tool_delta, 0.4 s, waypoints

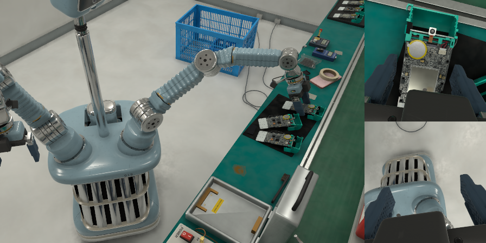R -464 724 596, 0 100 0, -98 0 -21, 94. L 514 869 1003, 43 87 -25, -51 0 -86, 76. Camera 894, 1 69 72, 100 -1 0

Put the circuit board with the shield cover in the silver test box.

R500500500500500500500 L500500500500500501462
